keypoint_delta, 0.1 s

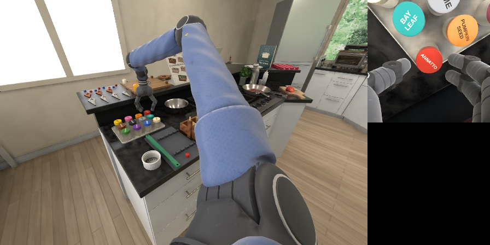R -271 458 944, -1 100 1, -100 -1 -2, 58, tips 0 -41 177, 15 39 178, -15 39 178. Base. Head -59 31. Camera 543, 0 52 85, 100 0 0

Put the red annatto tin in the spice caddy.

R500502498500500500500500501t500500500i500500500m500500500 B500500500
